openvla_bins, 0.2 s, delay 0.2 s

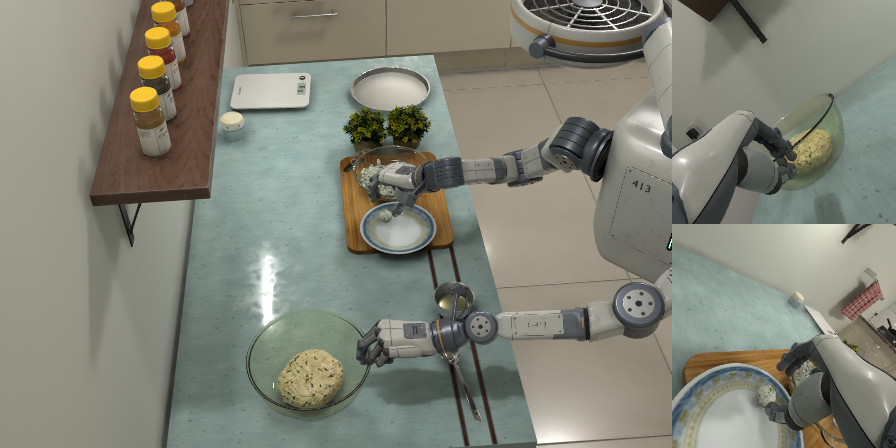R 113 -46 1803, -17 59 79, -73 -62 30, 43, tips 15 18 125, 23 75 126, 7 76 125, -10 40 66, -22 39 59. L 59 248 1476, -57 61 55, 82 42 40, 1, tips 15 -37 124, 23 -53 125, 7 -53 124, -10 -43 56, -22 -42 50. Camera 2031, -4 -73 -68

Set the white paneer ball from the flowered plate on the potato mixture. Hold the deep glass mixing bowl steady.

128 134 134 128 128 128 114 128 128 128 128 128 128 128 128 128 128 128 128 128 128 128 128 128 128 128 128 128 0 128 128 128 128 128 128 128 128 128 128 128 128 128 128 128
